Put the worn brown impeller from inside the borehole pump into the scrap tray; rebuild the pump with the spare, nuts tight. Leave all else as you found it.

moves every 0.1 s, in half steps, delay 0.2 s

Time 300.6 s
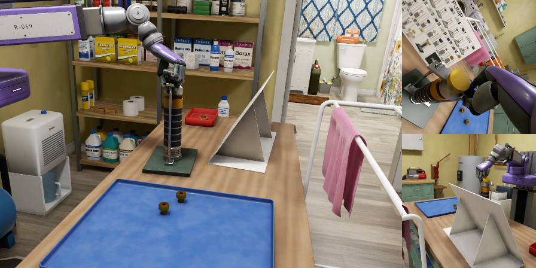C520 R480558513497597474599500489000t516540619i517558620m506534582r492530574l483531565e429511519

Ri511452465m500499496r500499496l501499496
hold
R500488500t510545460m500499496r500499496
Rm500499496r500499496l500501499
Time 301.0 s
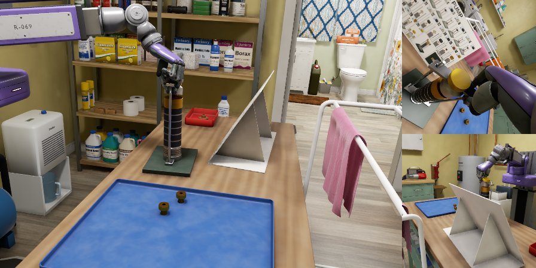C520 R480558513498597474599499489000t516541619i516560621m507533578r492529569l484530560e429511519

hold
Rm500499496r500500496l500501499
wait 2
R499486499m500501498r500501497
R497484500
hold
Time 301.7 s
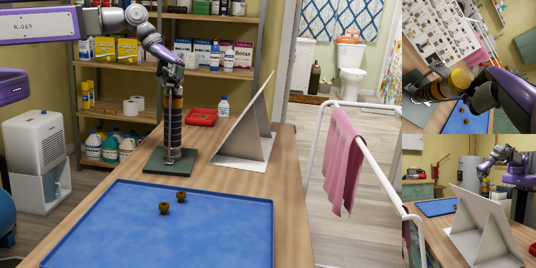C520 R480558513498597474599499489000t516541619i517560621m507532572r492528565l483531557e428511519

hold
hold
R499480499
R499478499
Ri511450464m500500499
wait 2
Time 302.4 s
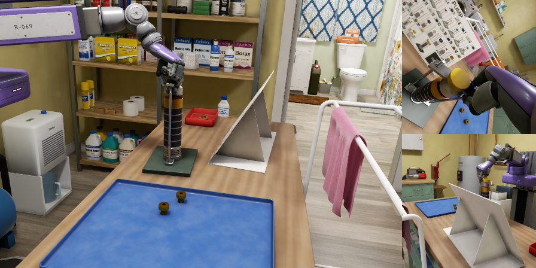C520 R480558512498596474599500490000t517540619i517561621m507533570r492529564l483531557e428511519

R497478500
hold
hold
hold
R497478500
hold
hold
R497476500
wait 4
R499478501501498501500
R499478501501496501500
hold
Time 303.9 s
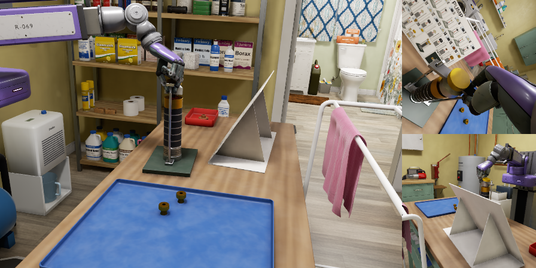C520 R480557512498596473600500490000t518540619i517561621m507533570r492529564l483531557e428510519

hold
hold
R500480500503498500500
R503480500503494500500
hold
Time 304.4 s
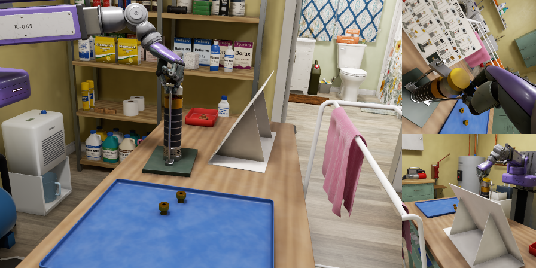C520 R480558512498596474600500492000t518540619i517561621m507533570r492529564l483531557e428510519

hold
hold
R499480501
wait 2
R499484501501506501500t503528484i505471487r500500499l501500500
R499490501501512501500t500501500i500501500r500500501l501500500
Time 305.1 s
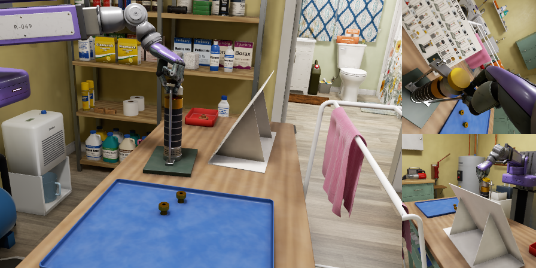C520 R480558512499596474600500495000t518540619i517561621m507533570r492529564l483531557e428511518

R497494500t500499500i500501500r499500500l500500501
R496498499r500500499l500500501
R496502499t501501499i500500499r500500499
Ri500499500
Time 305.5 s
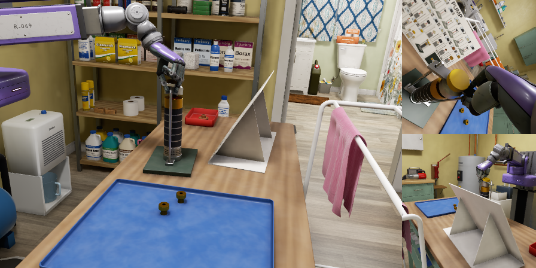C520 R480557512498597474599500489000t518537620i517564621m507533570r492529565l483531557e429510519

Rt500496499i500505501m500500501r500500501
R496498499503500500500t499486500i499515502m500500503r500500504l500500502
Rt498479502i499524501m500502511r499502509l500501509
Rt498480502i499521500m500501507l500500507
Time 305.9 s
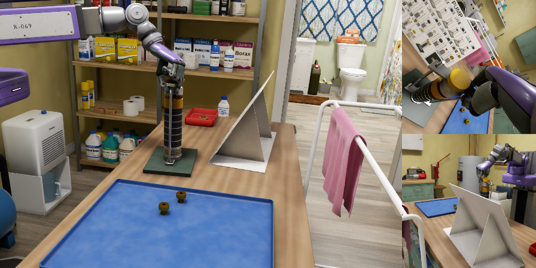C520 R480558512497597475599500489002t518533620i516569622m507533571r493529566l483531558e429511519

R498496496t498483502i499516499m500503509r499501504l500501506
R498494496503500500500t499488500i500509498m499502508r500501503
R498482493i500505499m499502507r500501503l500500502
R498472487i500501500m500501505r500501503l500500502
